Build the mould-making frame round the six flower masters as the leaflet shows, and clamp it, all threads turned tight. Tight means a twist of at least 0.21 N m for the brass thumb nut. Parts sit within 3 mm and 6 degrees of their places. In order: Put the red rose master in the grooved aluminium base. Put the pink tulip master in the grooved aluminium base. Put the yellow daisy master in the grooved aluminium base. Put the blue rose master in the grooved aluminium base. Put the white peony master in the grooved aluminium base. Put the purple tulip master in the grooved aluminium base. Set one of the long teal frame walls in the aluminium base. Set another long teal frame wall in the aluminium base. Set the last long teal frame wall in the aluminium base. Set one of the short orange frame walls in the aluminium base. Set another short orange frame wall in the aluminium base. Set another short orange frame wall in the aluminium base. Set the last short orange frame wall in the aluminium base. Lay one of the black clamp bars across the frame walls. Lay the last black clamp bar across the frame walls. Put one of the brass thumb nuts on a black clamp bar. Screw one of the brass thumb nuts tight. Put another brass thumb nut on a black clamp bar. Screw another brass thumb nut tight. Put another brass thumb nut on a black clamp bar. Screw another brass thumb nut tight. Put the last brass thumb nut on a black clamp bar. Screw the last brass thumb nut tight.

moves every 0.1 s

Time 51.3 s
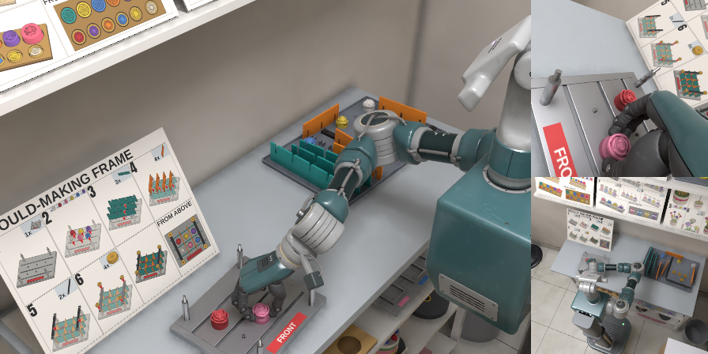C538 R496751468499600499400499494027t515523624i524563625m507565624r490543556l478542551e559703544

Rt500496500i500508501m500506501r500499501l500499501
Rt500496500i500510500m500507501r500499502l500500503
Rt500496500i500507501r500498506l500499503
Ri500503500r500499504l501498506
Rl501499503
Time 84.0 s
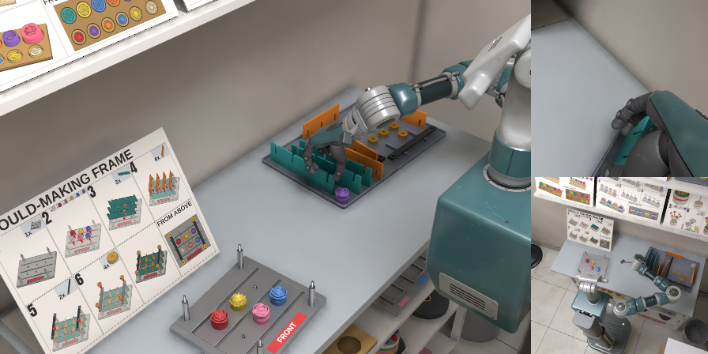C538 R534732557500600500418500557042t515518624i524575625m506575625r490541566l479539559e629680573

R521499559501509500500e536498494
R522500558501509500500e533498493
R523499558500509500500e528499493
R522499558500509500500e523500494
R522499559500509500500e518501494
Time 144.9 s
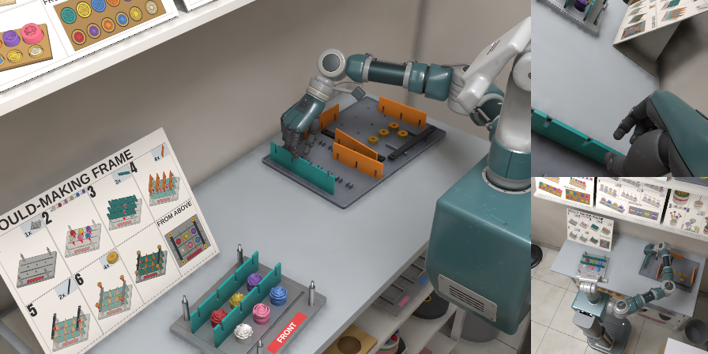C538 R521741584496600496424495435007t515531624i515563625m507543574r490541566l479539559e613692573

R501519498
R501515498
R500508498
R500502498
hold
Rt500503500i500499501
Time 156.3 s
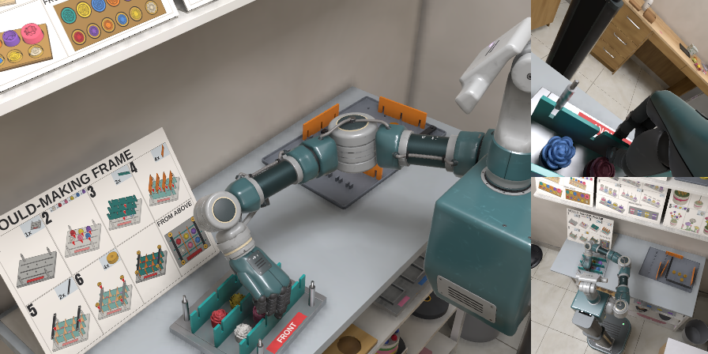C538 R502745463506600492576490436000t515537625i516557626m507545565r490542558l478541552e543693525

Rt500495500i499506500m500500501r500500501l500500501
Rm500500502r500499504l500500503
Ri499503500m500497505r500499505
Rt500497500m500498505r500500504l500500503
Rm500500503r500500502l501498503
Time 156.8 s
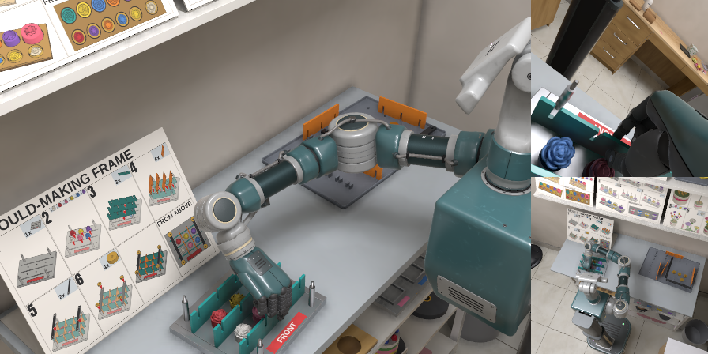C538 R502745463506600492576490436003t515534624i515562626m507542570r490541563l478541556e543693525

Rt499497500m500500502r500500502l501498503
Rm499500502l500499503
Rt499497501m499500502r500500502l500500502
Ri500500499m500500502r500499501
R500499500t499496501m500501502r500499501
R500491500
R501481500t500494501i500501500e499487502
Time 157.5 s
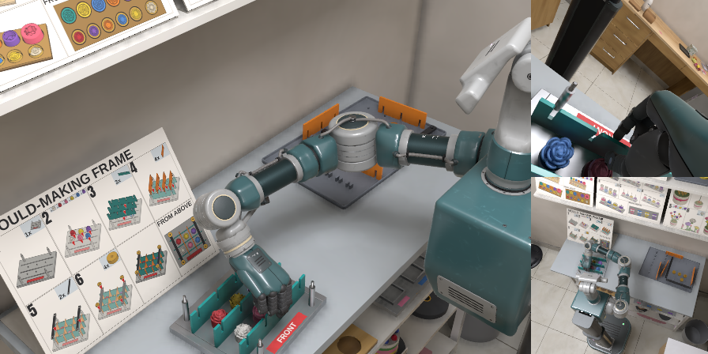C538 R502742463506600492576490436007t515531625i515562625m506543574r490540566l479539560e543692525

R503472503t500497500
R505470508t501500500
R509475521t500502499
R514483532500502499500t500502500
R516490537500511499500e525495539
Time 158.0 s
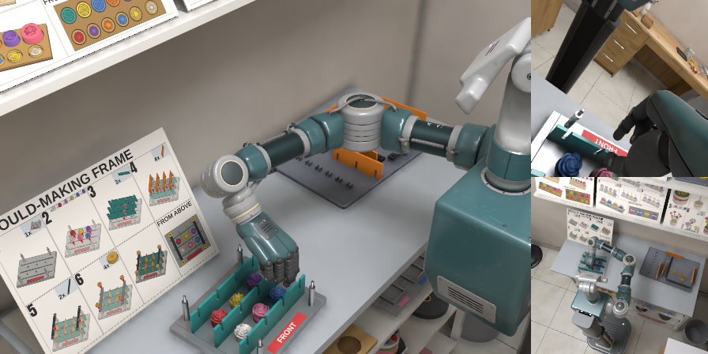C538 R506731473506600492575490434007t515530624i516562625m506544574r490540566l479539560e547686534

R516495536501521499500e532496544
R519498543501526500500e543499550
R522500551501526500500e552501551
R524501556500524500500e555501546
R524501557500522499500e556499539
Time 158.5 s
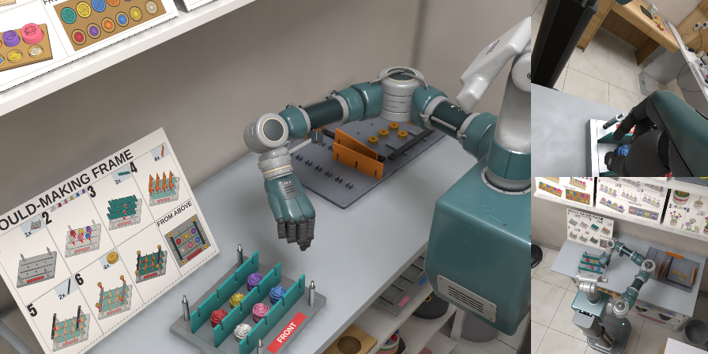C538 R517730498503600491540491409007t515531625i516562625m506544574r490540566l479539560e570685558

R524501556500522499500
R523501556501522499500
R523501556501521499500e558498522
R523500556501521500500
R524500556501522500500
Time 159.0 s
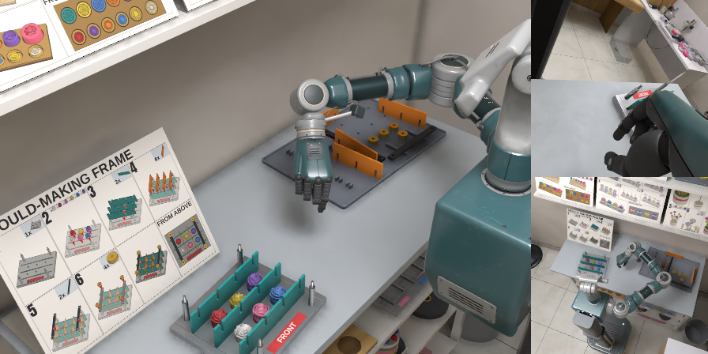C538 R529730528500600491502491400007t515531625i516562625m506544574r490540566l479539560e600684572

R524501556501522499500
R523501556501522499500e548498504
R523501556501521500500e545497501
R523501556501521500500e542496499
R524501556501522499500e535497498
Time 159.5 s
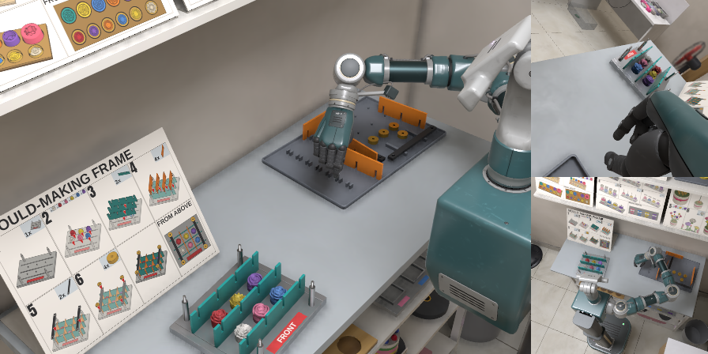C538 R541731558498600493464492407007t515531625i516562625m506544574r490540566l479539560e625684574

R523500556501522499500
R523500556501522500500
R523501555501523500500
R522501552501525499500
R518502543502525499500
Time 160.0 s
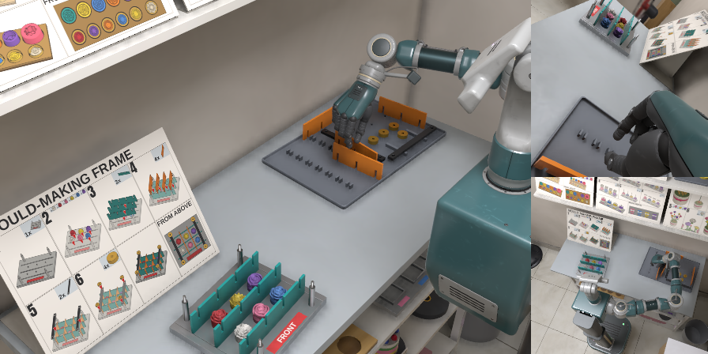C538 R553732587496600494428493430007t515531625i516562625m506544574r490540566l479539560e640684571

R515504535502522500500e516498496
R514509532501513500500e505499499
R514514532501505500500
R509518523
R505517511
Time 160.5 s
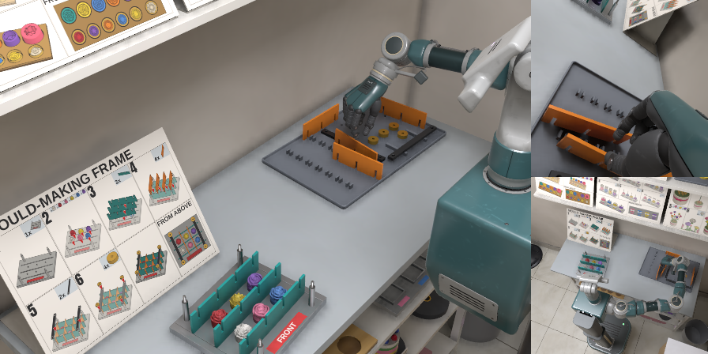C538 R559739602495600496418494443007t515531625i516562625m506544574r490540566l479539560e642684571

R501510502
R500503498
hold
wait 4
R499499498
hold
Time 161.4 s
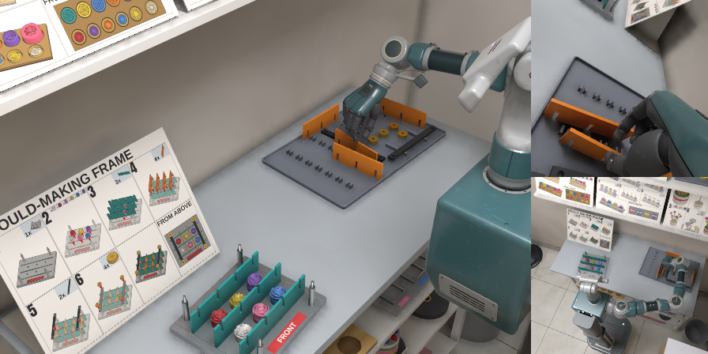C538 R559740602495600497418494443007t515531625i516562625m506544574r490540566l479539560e642685571

hold
hold
R501507498
R501514499
R501517499
R500514499
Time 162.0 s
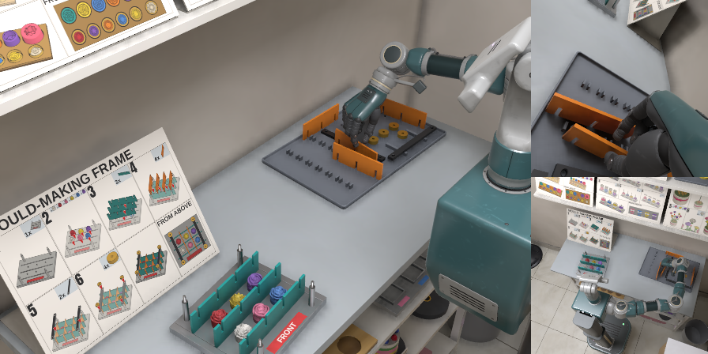C538 R559745603495600497418494443007t515531625i516562625m506544574r490540566l479539560e641687571

R500508498
hold
R500499498500500500500
Rt500504500i500498500
Rt500506500i500496501
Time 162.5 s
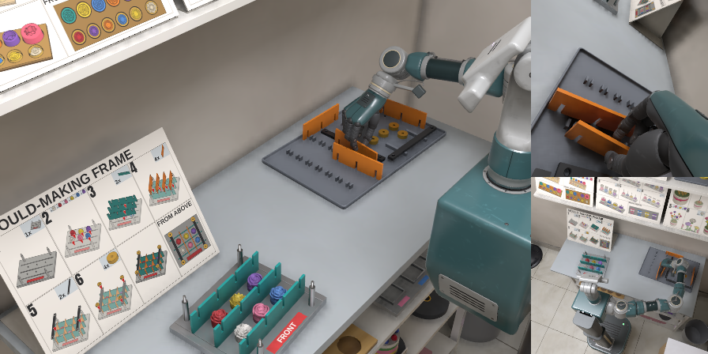C538 R559747602495600497418494443005t515533625i516561625m506544574r490540566l479539560e641688571

Rt500506500
Rt500506500i501494500
Rt500505500i501492500
Rt500505499i501493499
Ri500496498
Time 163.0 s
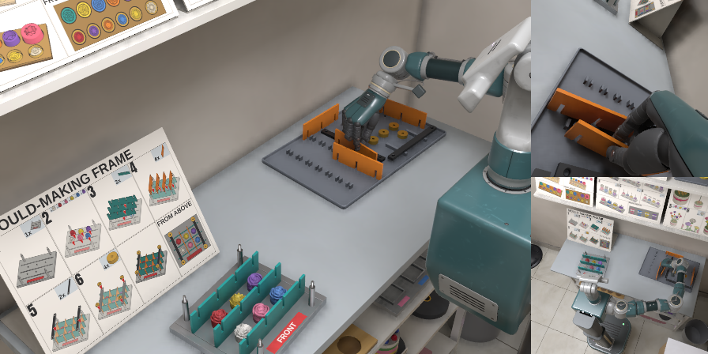C538 R559747602495600497418494443000t515538625i516555626m506544574r490540566l479539560e641688571

Rt501508497i501493497m500500497r500501498l500500498
Rr500500497
Rt501508497i502492497m500500497r500500497l501500497
Rm500500497r500500497
R500495498i501492498m500500497r500500497l501501498
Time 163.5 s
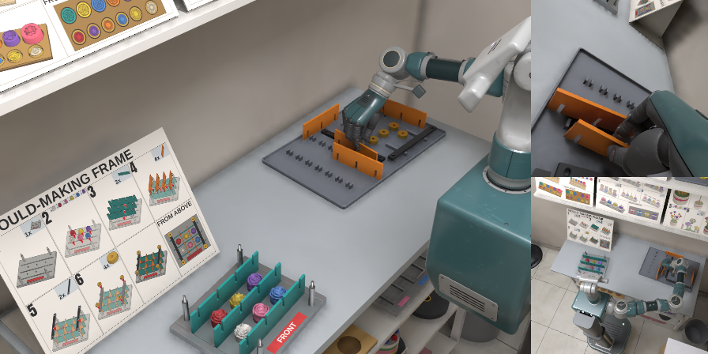C538 R559747602495600497418494443000t515539624i517555625m506544570r490540562l479539556e641688571

R500491499m500500497r500500497l500500498
R500486499
R500485499m500500497r500501498l500500498
R500489498
hold
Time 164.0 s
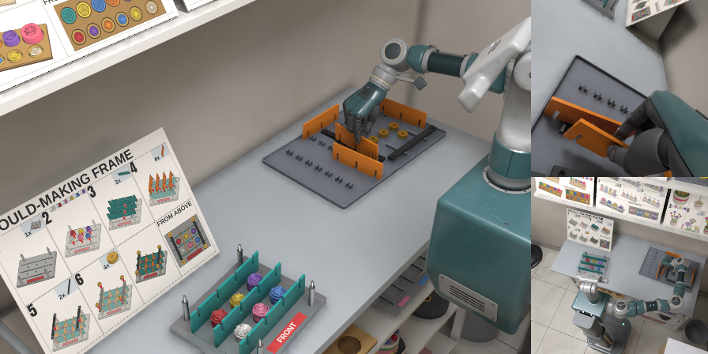C538 R559742602495600497418494443000t515539624i516555626m506544566r491541559l479540553e642686571

Rm500501499r499501499l500501499
hold
R500498499
R500490499
R500481499e499492501
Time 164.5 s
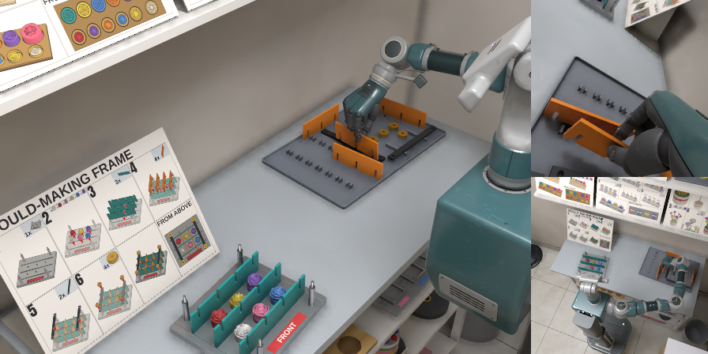C538 R559739603495600496418494443000t515539624i516555626m506545565r490542558l478541553e642686571

R500475498
R500474498
R500474498
R499473498
R496472491
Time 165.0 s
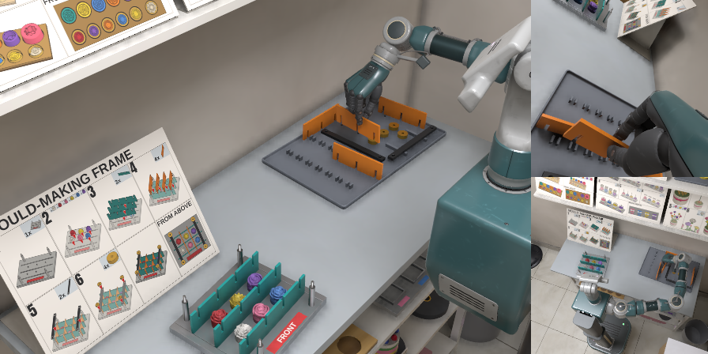C538 R559726602495600497418494443000t515539624i516555626m506545565r490542558l478541553e642682571

R492473482
R486478470
R481486461500499500500
R476492453499498501500
R473496447499497502500
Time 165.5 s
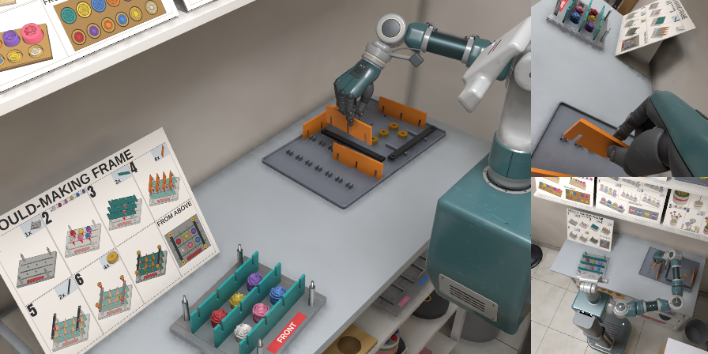C538 R549718584495600496419493441000t515539624i516555626m506545565r490542558l478541553e643680571

R472498444499496501500
R472498443500497501500
R472498443500497501500
R472498443499497502500
R472499443499497502500
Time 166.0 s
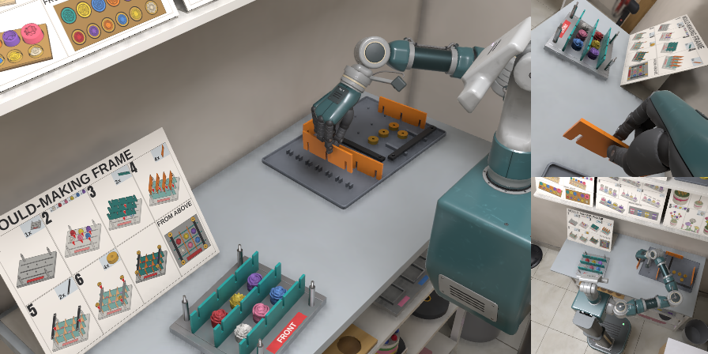C538 R535718556494600495423492437000t515539624i516555626m506545565r490542558l478541553e636681572

R472499442
R472499442500498501500
R471498443500497501500
R471498443499497501500
R472498443499497502500
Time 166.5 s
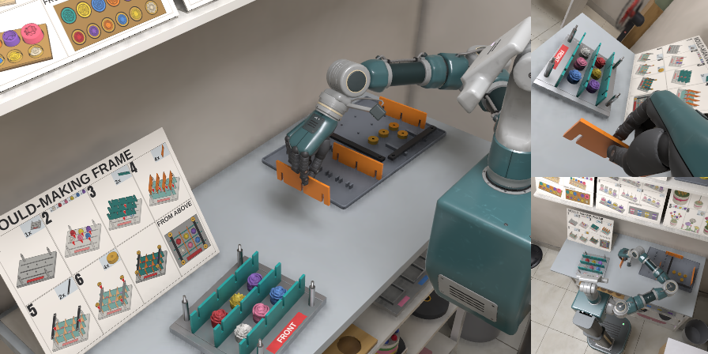C538 R520717527493600494426491433000t515539624i516555626m506545565r490542558l478541553e617681574

R473499443500497502500
R472499443500497502500
R472498442e452463488
R472498443500498501500e453459485
R472497444500498502500e451474480
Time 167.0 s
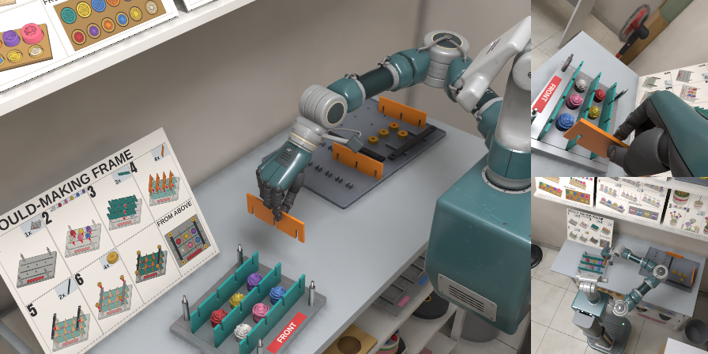C538 R505717498491599494429489430000t515539624i516555626m506545565r490542558l478541553e592670569

R472500443499497501500e449493477
R471498444499497502500e450493473
R472499444500497502500e452495470
R473500444500497502500e455498468
R474501446499497502500e458498465
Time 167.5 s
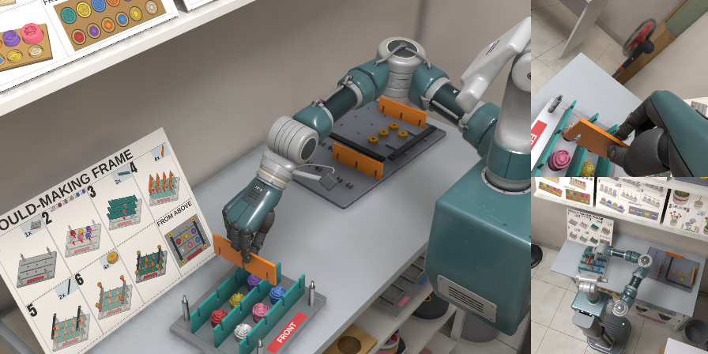C538 R490717469490599492434487426000t515539624i516555626m506545565r490542558l478541553e567667554

R476505451499497502500
R479510458
R485517470
R491522481
R496522491
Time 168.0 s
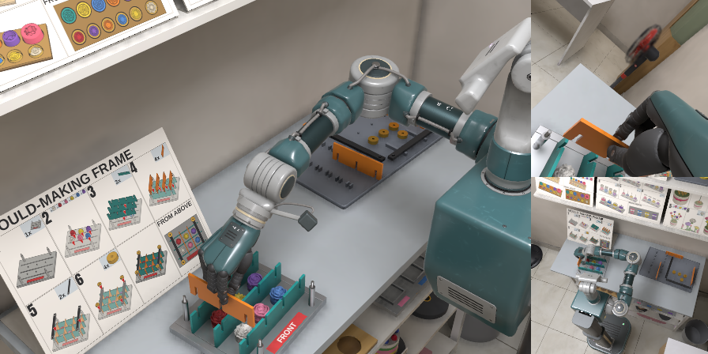C538 R481724453489599491435486425000t515539624i516555626m506545565r490542558l478541553e552670540

R500519497
R501511499
hold
hold
Rt501507498i502491497r500501499
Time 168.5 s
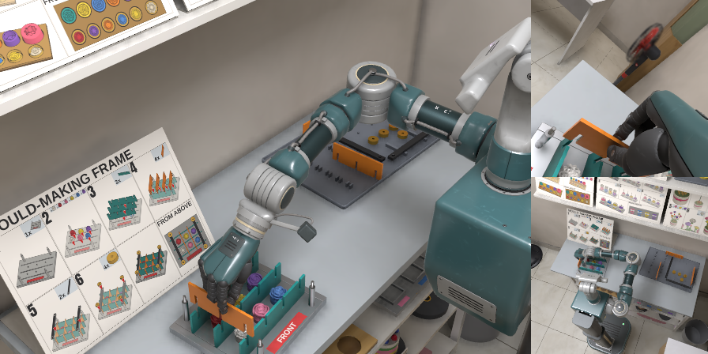C538 R481728453489599491435486425000t515539624i516555626m506545565r490542558l478541553e551673540

R501500500
hold
R502501500
R502501500
Re501497501
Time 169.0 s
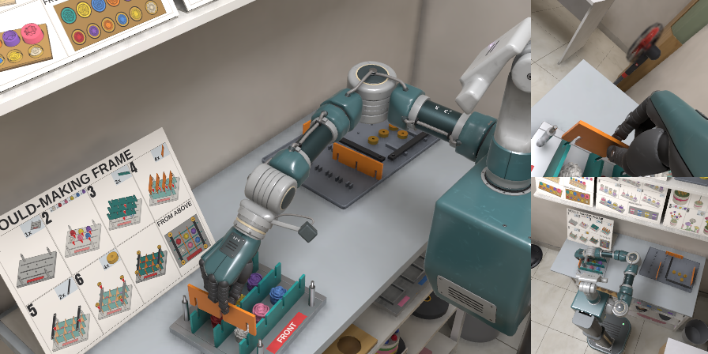C538 R482729453489599491435486425000t515539624i517554626m506545565r490543557l478541553e552673540

hold
hold
hold
R500503498501503501500e499503499
R499506497502505502500e498505498
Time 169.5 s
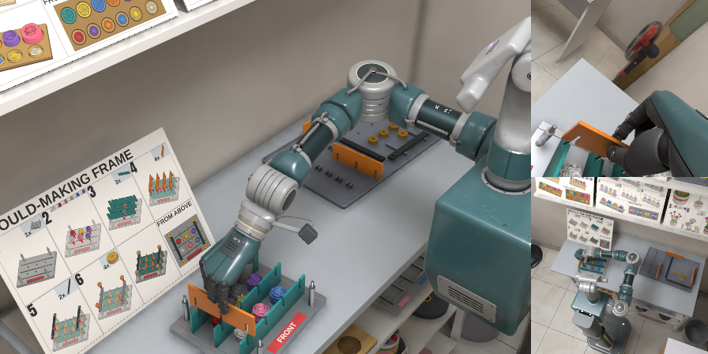C538 R482730453488599492434486427000t515539624i517554626m506545565r490543557l478541553e551672540

R500507496e497509497
R500506497e499511500
R501506499500500501500e501514503
R501506500e500515501
R501508499e500516501
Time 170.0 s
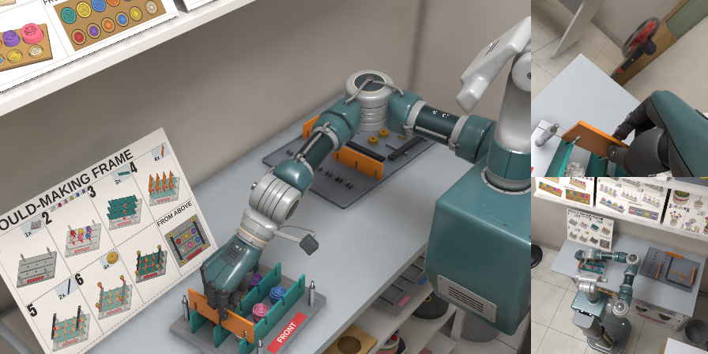C538 R481733452486599493432486428000t515539624i517554626m506545565r490543557l478541553e551678540

R501510499e501516501
R500508499e500511500
R501510499
R501507499
R501506499
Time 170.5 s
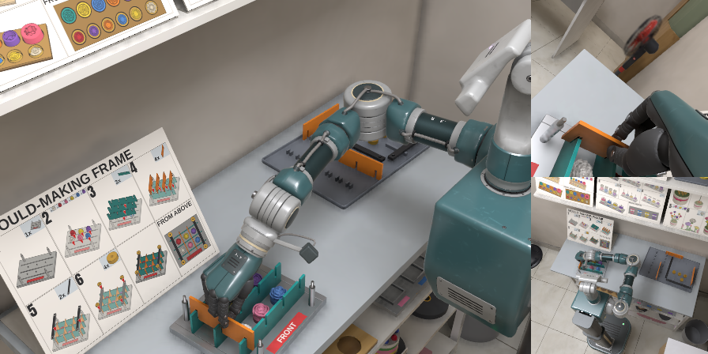C538 R481738452486599493432486428000t515539624i517554626m506545565r490543557l478541553e551683540

R501507499
R501508499
R501510499
R500511499t502508498i500492497e500515498
R500510499e502518500
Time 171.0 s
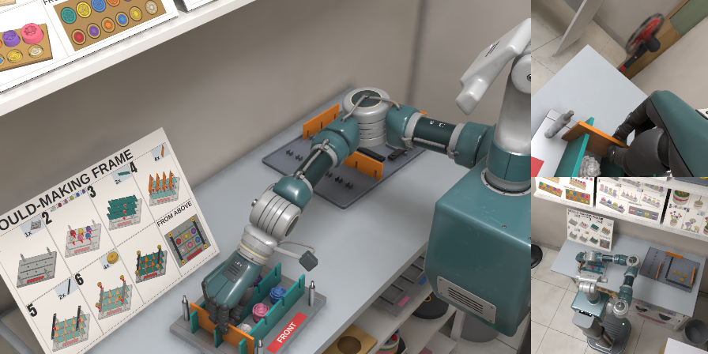C538 R481743452486599493432486428000t515538625i516554626m506545565r490543557l478541553e551687539

R501508499e503517501
Re502509501
R501501499
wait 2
Rt502506498i501494498
Rt500502499i500498499
Rt500499500i500501500
Rt500499500i500501500
Rt500498500i500502500
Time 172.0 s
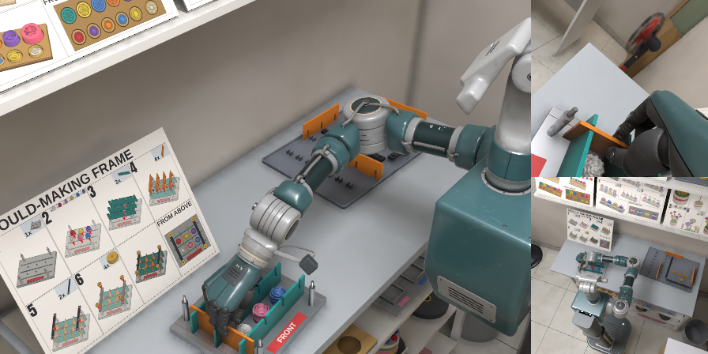C538 R481744452486599493432486428000t515537625i516555626m506545565r490543557l478541553e552691539

Rt501498500i500502500
Rt500495500i499506500m500500501r500499501l500500501
Rm500500502r500498504l500499504
Rm500497505r500499504
Rm500498505l500500503
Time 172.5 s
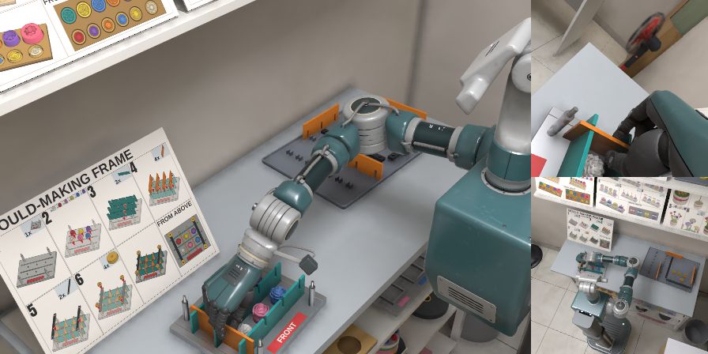C538 R481744452486599493432486428005t515532625i515561626m506544568r490541561l478540556e552691539

Rm500500502r500500502l500500502
Rm500500502r500500502
Rm500500502r500500502l501500502
Rr500500502
Rm500500502r500500502l501500501
Rl500499501
Rm500501502r500499501
Rr500499501
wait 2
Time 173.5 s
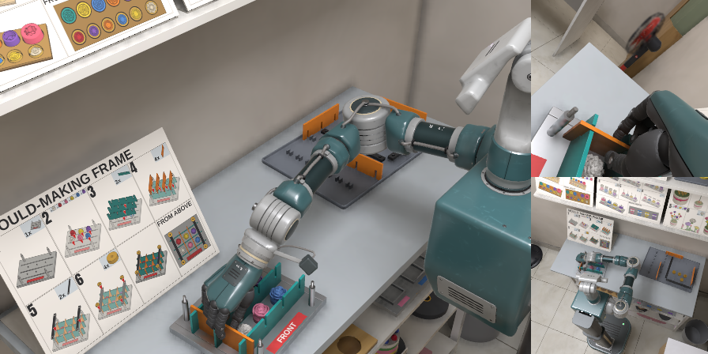C538 R481744452486599493432486428006t515532625i515562626m506544574r490540566l478539560e552691539

R500490499
R501479499t500499500i500501500
R503471502
R505471508
R511475520
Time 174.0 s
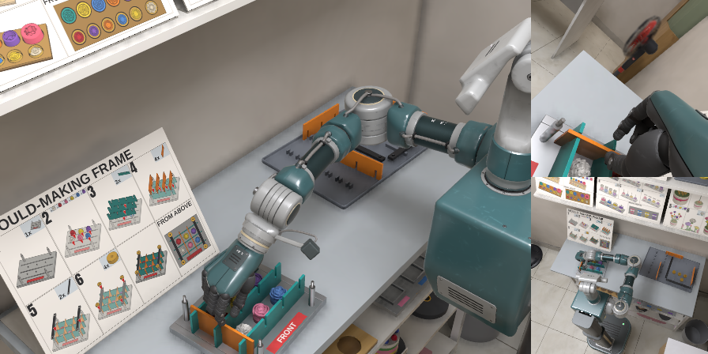C538 R482734454486599493432486428007t515531625i515562626m506544574r490540566l478539560e552686541

R518482531
R524490541500501499500
R527495547500501498500e537496534
R529498550e543495535
R530500552501500498500e548499534
